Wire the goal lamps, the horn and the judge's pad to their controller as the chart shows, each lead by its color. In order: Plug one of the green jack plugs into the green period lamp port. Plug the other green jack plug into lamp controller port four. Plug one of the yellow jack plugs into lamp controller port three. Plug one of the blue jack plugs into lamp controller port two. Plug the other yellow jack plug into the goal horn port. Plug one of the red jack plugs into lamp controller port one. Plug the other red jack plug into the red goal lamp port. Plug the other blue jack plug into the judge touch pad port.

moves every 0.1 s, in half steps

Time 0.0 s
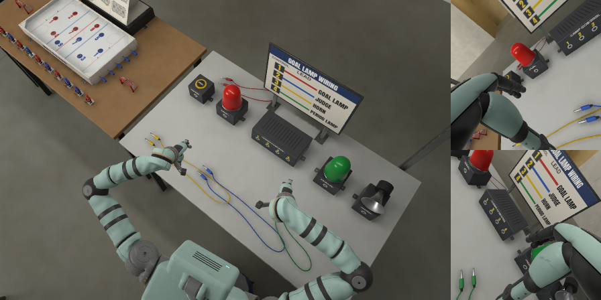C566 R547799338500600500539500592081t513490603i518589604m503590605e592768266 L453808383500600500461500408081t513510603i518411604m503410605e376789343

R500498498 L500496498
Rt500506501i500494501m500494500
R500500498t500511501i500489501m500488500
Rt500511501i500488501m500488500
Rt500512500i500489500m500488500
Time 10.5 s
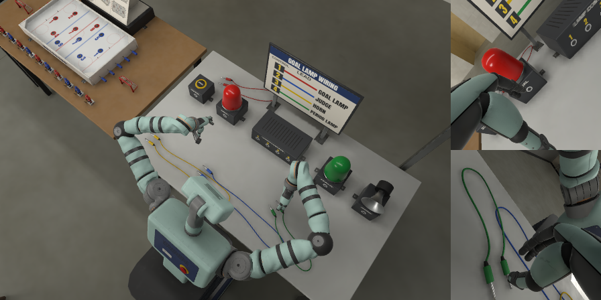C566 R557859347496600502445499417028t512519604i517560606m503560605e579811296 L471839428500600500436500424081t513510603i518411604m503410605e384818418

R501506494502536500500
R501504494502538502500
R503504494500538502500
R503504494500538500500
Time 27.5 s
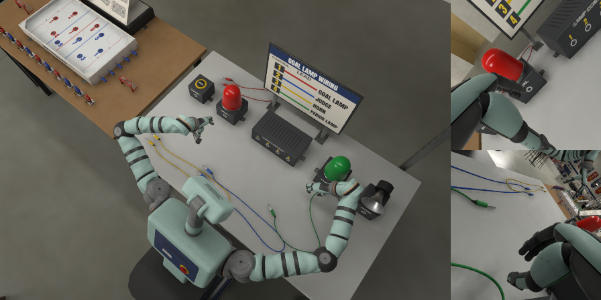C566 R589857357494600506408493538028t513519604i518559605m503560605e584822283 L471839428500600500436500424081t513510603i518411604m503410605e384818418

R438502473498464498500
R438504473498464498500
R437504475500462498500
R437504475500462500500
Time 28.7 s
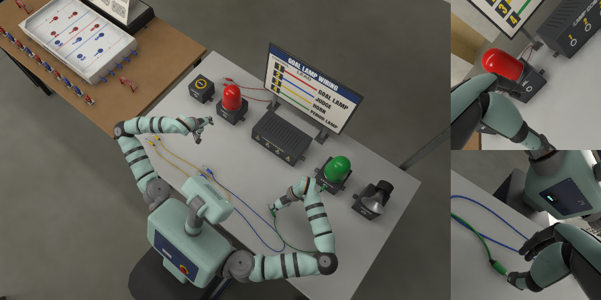C566 R552861342497600503407499462028t513519604i518559605m503560605e583819281 L471839428500600500436500424081t513510603i518411604m503410605e385818418

R475500490500486500500
R487500494
R494498497
hold
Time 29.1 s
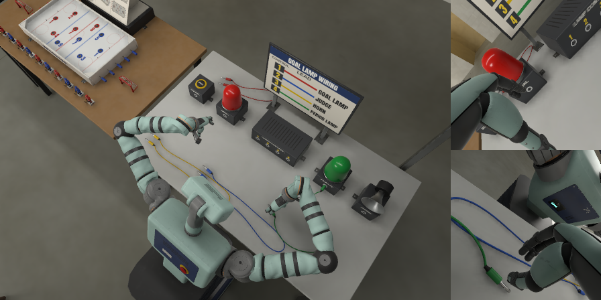C566 R548861341497600503411499454028t513519604i518559605m503560605e583819282 L471839428500600500436500424081t513510603i518411604m503410605e385818418

hold
R498512498
R498528498502502500500
R500540498502506500500
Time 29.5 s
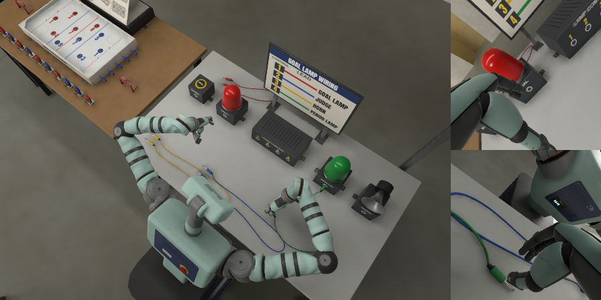C566 R548866341497600504411499455028t513519604i518559605m503560605e583820282 L471839428500600500436500424081t513510603i518411604m503410605e385818418

R500546498502506500500
R498546498502504500500
R498542498502504500500
R498536498
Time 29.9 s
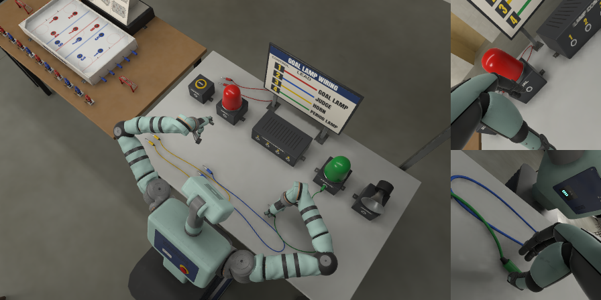C566 R548876341497600505409499458028t513519604i518559605m503560605e584825281 L471839428500600500436500424081t513510603i518411604m503410605e385818418

R498530498500502500500
R498522498
R500514498
R500506500
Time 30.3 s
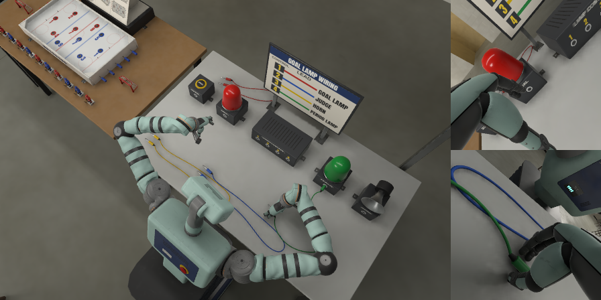C566 R548881341497600505409499459028t513519604i518560605m503560605e585827281 L471839428500600500436500424081t513510603i518411604m503410605e385818418

hold
hold
hold
R500504498t500505500i500496500m500494500
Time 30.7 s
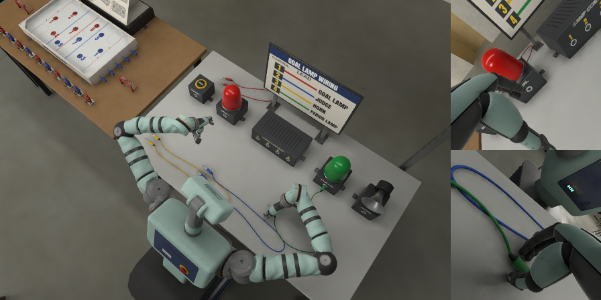C566 R548881341497600505409499459028t513519604i518559605m503560605e585827281 L471839428500600500436500424081t513510603i518411604m503410605e385818418

Rt500510500i500490500m500489500
Rt500511500i500489500m500495500
Ri500495500m500494500
Rt500504500i500495500
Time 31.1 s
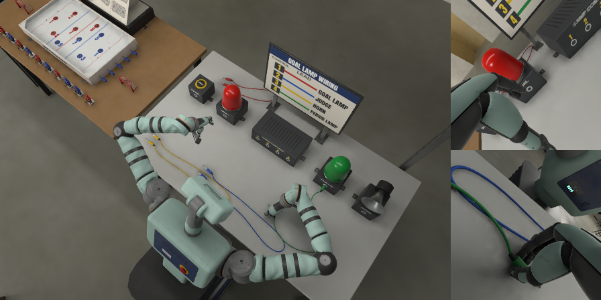C566 R547880341497600505409499459012t513527605i518553606m503551606e585828281 L471839428500600500436500424081t513510603i518411604m503410605e385818418

Rt500500499i500497499m500499499
Rt501505498i500494498m500498498
Rt501511496i500491497m500497498
Rt501513496m500496498
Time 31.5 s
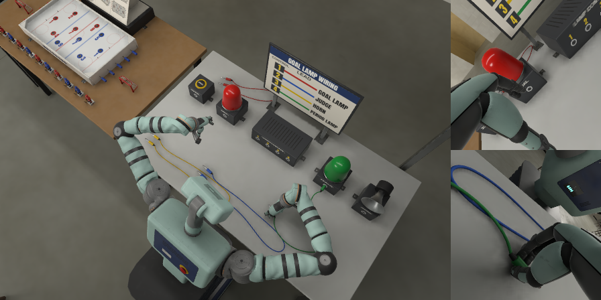C566 R547881341497600504409499459010t513528604i518551605m503551605e585828281 L471839428500600500436500424081t513510603i518411604m503410605e385818418

hold
Rt501511497
hold
hold
R502484498
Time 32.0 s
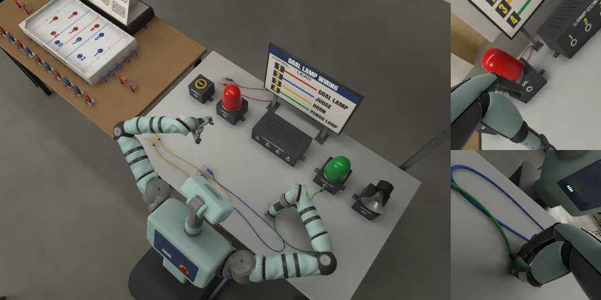C566 R547881341497600504409499459009t513529604i518550605m503551605e585828281 L471839428500600500436500424081t513510603i518411604m503410605e385818418

R502464500
R499448506502512500500
R498446514500524500500
R498454526500530500500
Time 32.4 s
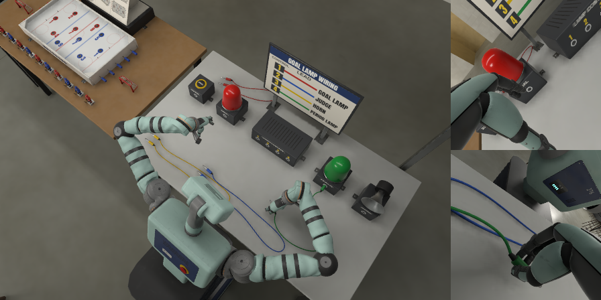C566 R548870344498600505405499470009t513529604i518550605m503551605e584824280 L471839428500600500436500424081t513510603i518411604m503410605e385818418

R498462536500534500500e498490512
R498474544500534500500e499494520
R499482551500534500500e498498524
R499488553502536500500
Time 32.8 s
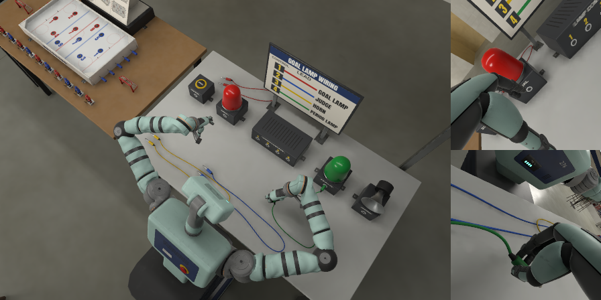C566 R548865354499600505400499496009t513529604i518550605m503551605e584823284 L471839429500600500436500424081t513510603i518411604m503410605e385818418

R497492550502536500500
R497498550502534500500
R501500555502534500500
R503502555500536500500
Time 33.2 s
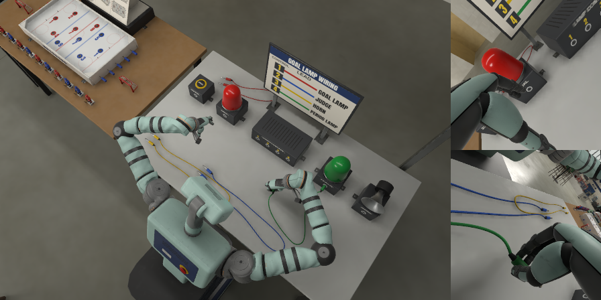C566 R548865366500600505403499523009t513529604i518550605m503551605e583824289 L471839428500600500436500424081t513510603i518411604m503410605e384817418

R503502551502536500500
R506502550502534498500
R510504550502534498500
R511508551502534500500
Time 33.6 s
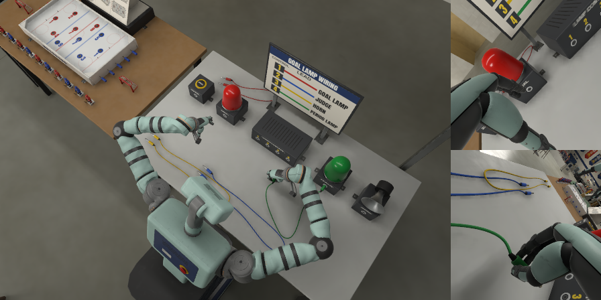C566 R550866378501600505412499547009t513529604i518550605m503551605e583825295 L471839428500600500436500424081t513510603i518411604m503410605e384817417

R516512547502534500500
R521516542500528498500
R522516536500520498500
R521514530502512498500
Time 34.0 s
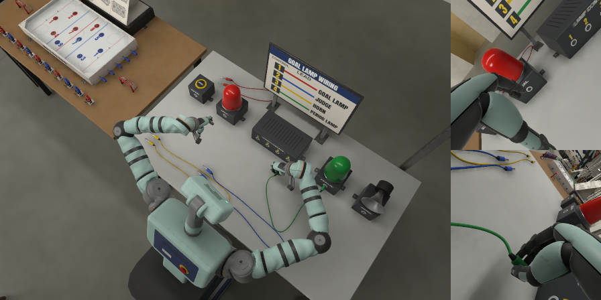C566 R554870388502600504422499563009t513529604i518550605m503551605e581827300 L471839428500600500436500424081t513510603i518411604m503410605e384817417

R518514523
R510508512
hold
R500498498
Ri499492497
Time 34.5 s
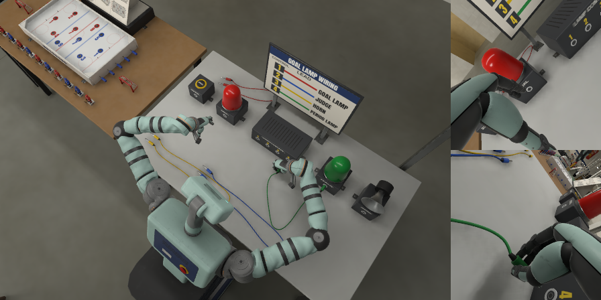C566 R557872390503600505423499564009t513529604i518550605m503551605e581828303 L471839428500600500436500424081t513510603i518411604m503410605e384817417

R500496498
R507496505
R512494512500502502500
R512494514498502502500
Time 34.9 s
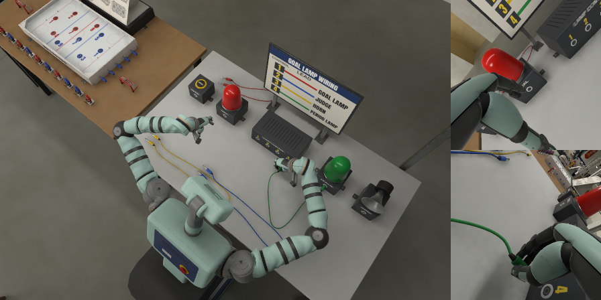C566 R559871392502600504423499564009t513528604i518550605m503551605e580828304 L471839428500600500436500424081t513510603i518411604m503410605e384817417

R508494512
R507496507
R505496505
R506496503
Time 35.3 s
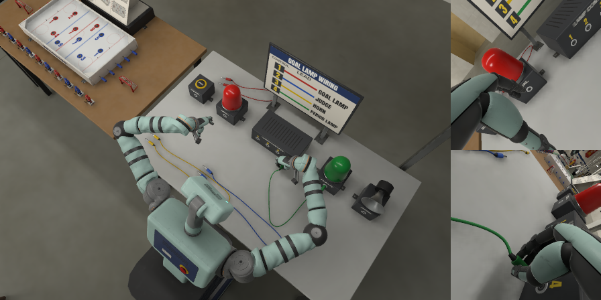C566 R560871395502600504423499564009t513528604i518550605m503551605e579828307 L471839428500600500436500424081t513510603i518411604m503410605e384817417

R506496503
R505498505
R505498505
hold
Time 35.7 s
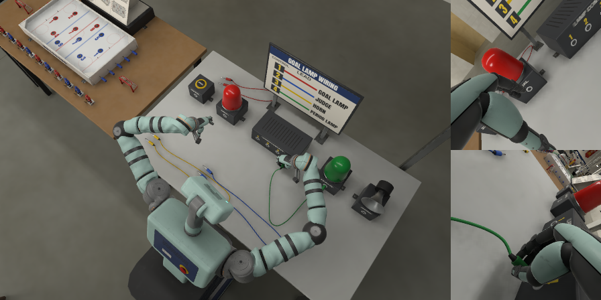C566 R562871396502600504423499564009t512528604i518550605m503551605e579829308 L471839429500600500436500424081t513510603i518411604m503410605e384817417

hold
R498496498
hold
Rt503515494i499490496m501495498
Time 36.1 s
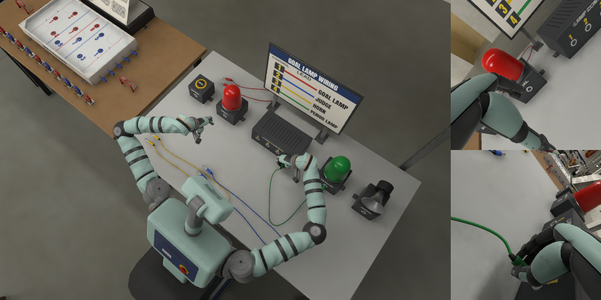C566 R561871396502600504423499564009t512528604i518550605m503551605e579828308 L471839428500600500436500424081t513510603i518411604m503410605e384817417

R502496502t504527487i499482492m501491496
R505496505t506536478i499475487m501487494
R507498505t506536478i498475486
R511498508i496474486m500486494
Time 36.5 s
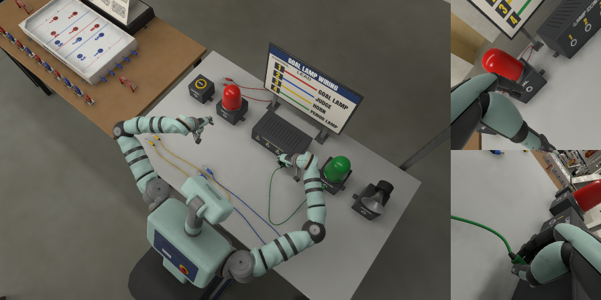C566 R563871397502600504423499564007t514530603i518550605m505551605e578829310 L471839428500600500436500424081t513510603i518411604m503410605e384817417

R513498508
R512500510m499485493
R514500511
R514498511
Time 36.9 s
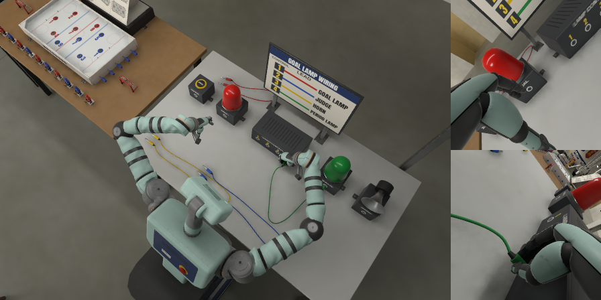C566 R564871399502600504423499564007t515531603i518550605m506551605e577829312 L470839428500600500436500424081t513510603i518411604m503410605e384817418

R516500513
R516500513
R514498511
R513498508
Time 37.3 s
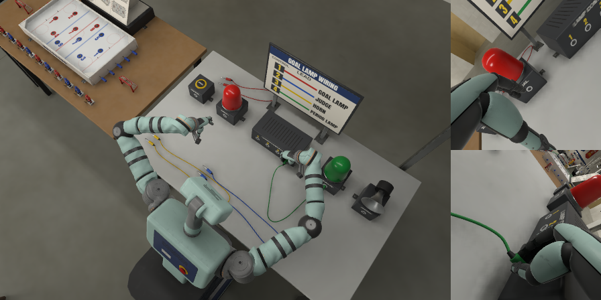C566 R566871401502600503423499564007t516531603i518550605m506551605e576829315 L470839428500600500436500424081t513510603i518411604m503410605e384817418

R513498508
hold
hold
hold
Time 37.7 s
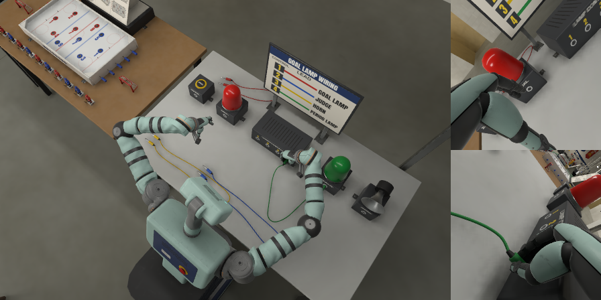C566 R566871401502600503423499564007t517531603i518550605m506551605e575829316 L470839428500600500436500424081t513510603i518411604m503410605e385817418

R506498501
R500498498
R497496495
R495496495
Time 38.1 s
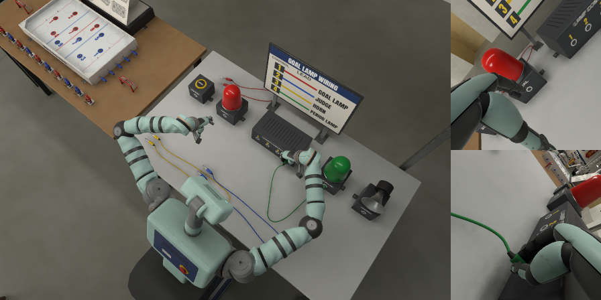C566 R566871401502600504423499564007t516530603i518550605m505550605e576829314 L471839429500600500436500424081t513510603i518411604m503410605e385817418

hold
R497496495t504536478
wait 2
Rt503528485i499480490m499489494
Rt501511496i500493497m499496498
Rt500499500i500501500m500501500
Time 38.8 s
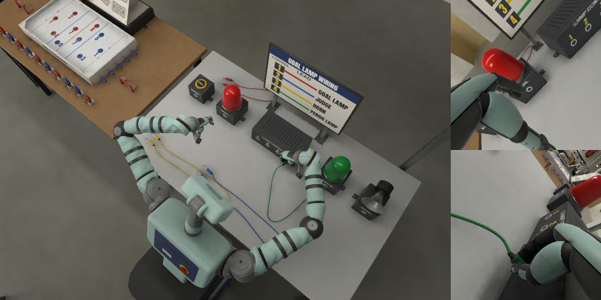C566 R565871401502600504423499564008t515530603i518550605m505550605e576829314 L471839429500600500436500424081t513510603i518411604m503410605e384817417

Rt500499500m501501500
Rt500499500i500502500m501502500
Rt500499500i500502500m501502500
Rt500495500i500506500m500505500
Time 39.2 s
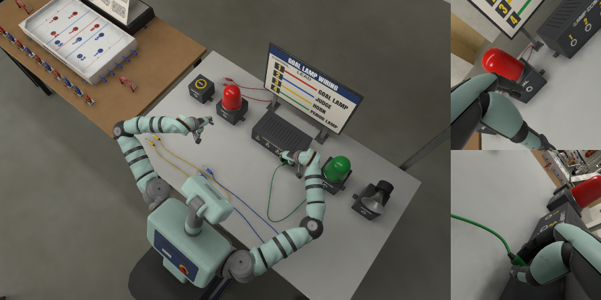C566 R565871401502600504423499564013t515527604i518553605m506553605e576829314 L471839428500600500436500424081t513510603i518411604m503410605e384817417

Rt499491500i500507500m499507500
Rm498506500
Rt499495501
hold
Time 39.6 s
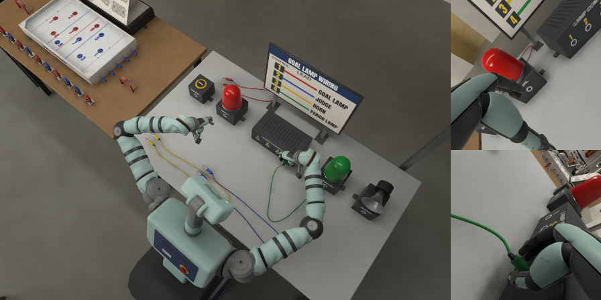C566 R565871401502600504423499564029t514518605i518559605m504560606e576829314 L471839428500600500436500424081t513510603i518411604m503410605e384817417

Rt499500500
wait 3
R495480491 L498498498t500498501i500502501m500503500
R491460484 L496498497t500492501i500508501m500508500
R489440468 L496496497t500489501i500511501m500512500
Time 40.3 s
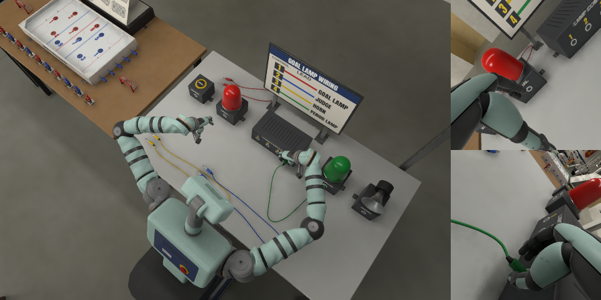C566 R564867399502600504423499564028t513519604i518560605m504560606e577827312 L471839429500600500435500424081t513508604i518414605m503414605e384817417

R495430448 Lt500488500i500512500m500512500
R508438430 Lt500488500i500511500m500512500
R521452416 Lt500488500i500511500m500512500
R530468408 Lt500486500i500512500m500512500
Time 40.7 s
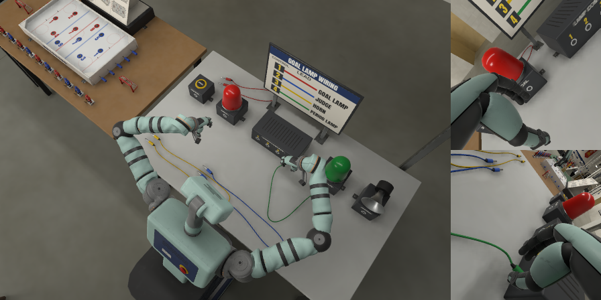C566 R566854386503600505424499564028t513519604i518560605m504560606e581820298 L470839429500600500435500424052t513493605i518429606m504429605e384817417

R537480405 Lt500488500i500511500m500512500
R541484406 Lt500495500i500503500m500501500
R541486406 Lt501482496i500511498m500506499
R541486406 Lt500498500i500503500m500503500
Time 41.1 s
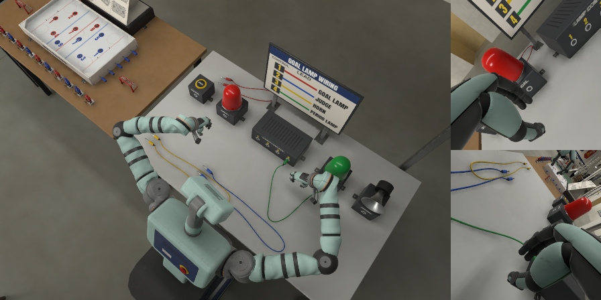C566 R573851368503600505424499564028t513519604i518560605m504560606e583819279 L470839428500600500435500424033t513483605i518438606m504437605e384817417

R538486407 Lt501491498i500509498m500506499
R535488417 Lt499506501i500498500m500501500
R528490430 Li500497500
R523490447
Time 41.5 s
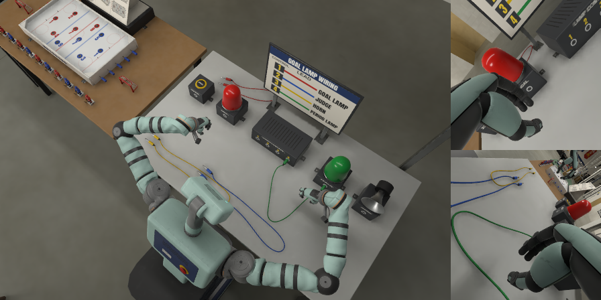C566 R582849347502600505423499564028t513519604i518560605m504560606e581817263 L470839428500600500436500424024t513478604i518442604m504441605e384817417

R517492462 Li500498501
R508496479
hold
hold
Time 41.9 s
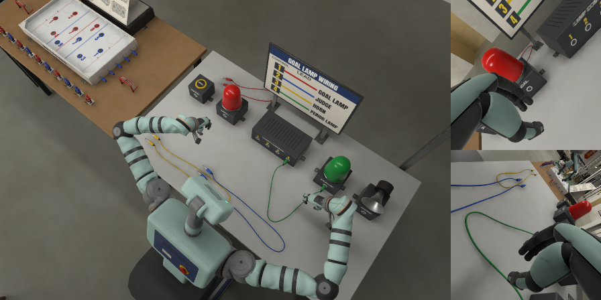C566 R584848342502600504423499564028t513519604i518560605m504560606e580817260 L471839428500600500436500424028t512481604i518440605m504441605e384817417

hold
R498496498
hold
L496494497
hold
L496496497
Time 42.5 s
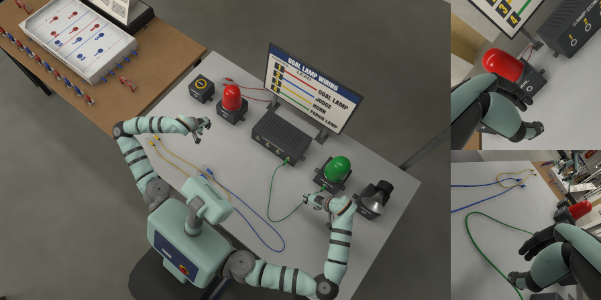C566 R584848342502600504423499564028t513519604i518560605m504560606e580817260 L470839428500600500435500424028t512481604i518440605m504441605e384817417

hold
hold
B500499500
B499493500
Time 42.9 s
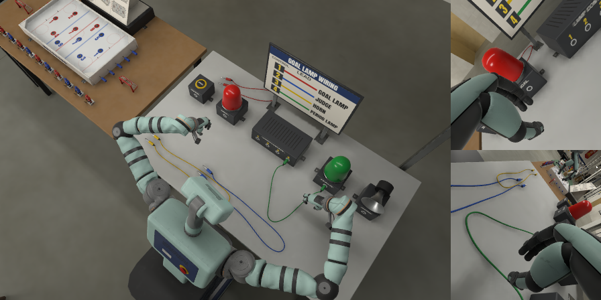C566 R584848342502600504423499564028t513519604i518560605m504560606e580817260 L470839428500600500435500424028t512481604i518440605m504441605e384817417

B497481500
B495467500
B493455500
B491447500
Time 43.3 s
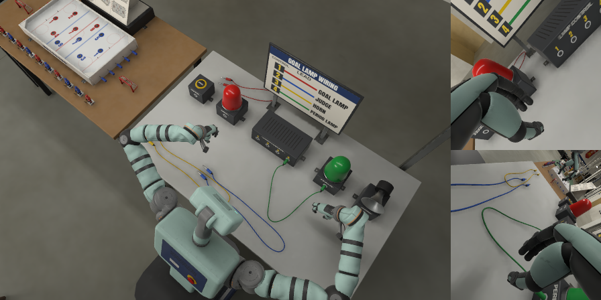C566 R595848330502600504423499564028t513519604i518560605m504560606e589817249 L481839416500600500436500424028t512481604i518440605m504441605e393817407

B490443500
B491442500
B491444500
B492450500
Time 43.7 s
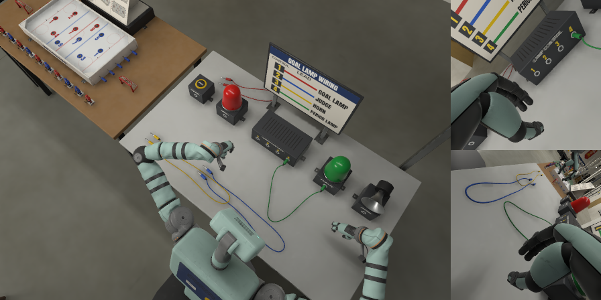C566 R612848310502600504423499564028t513519604i518560605m504560606e605817230 L498839396500600500436500424028t512481604i518440605m504441605e409817387

B494460500
B496472500
B497485500
hold
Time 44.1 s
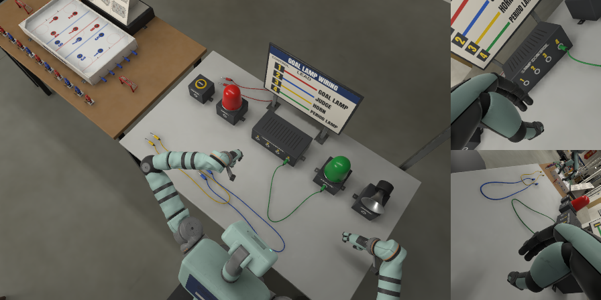C566 R619848302502600504423499564028t513519604i518560605m504560606e614817221 L505839388500600500436500423028t512481604i518440605m504441605e417817377

hold
hold
hold
hold
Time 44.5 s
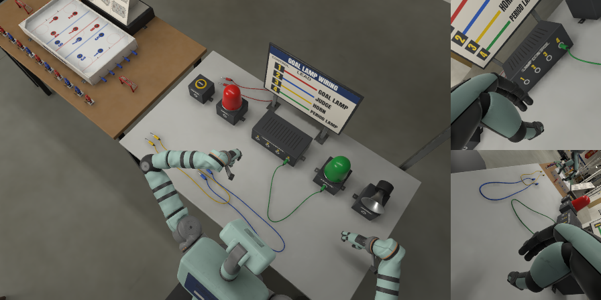C566 R618848303502600504423499564028t513519604i518560605m504560606e614817220 L504839389500600500436500424028t512481604i518440605m504441605e418817377

hold
hold
hold
hold
